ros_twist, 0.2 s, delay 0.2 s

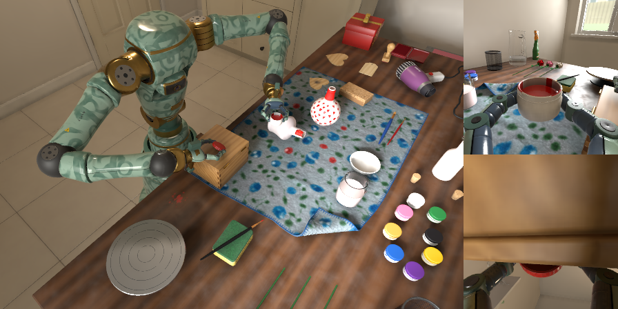R 369 -107 859, 24 93 -28, -97 25 0, 34, tips 0 -22 96, 0 23 96. L 453 54 895, 59 -81 0, -81 -59 -1, 28, tips 0 19 96, 0 -20 96. Camera 751 -527 1463, -41 52 -75, 79 62 0

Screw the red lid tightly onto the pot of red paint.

right_twist: {linear: {x: -0.003, y: -0.013, z: -0.013}, angular: {x: 0.00, y: 0.00, z: 0.00}}
right_gripper: {position: 0.020}
right_thumb: {thumb_x: 0.000, thumb_y: 0.000, thumb_z: 0.000}
right_index: {index_x: 0.000, index_y: 0.000, index_z: 0.000}
left_twist: {linear: {x: 0.000, y: 0.000, z: 0.000}, angular: {x: 0.00, y: 0.00, z: 0.00}}
left_gripper: {position: 0.013}
left_thumb: {thumb_x: 0.000, thumb_y: 0.000, thumb_z: 0.000}
left_index: {index_x: 0.000, index_y: 0.000, index_z: 0.000}
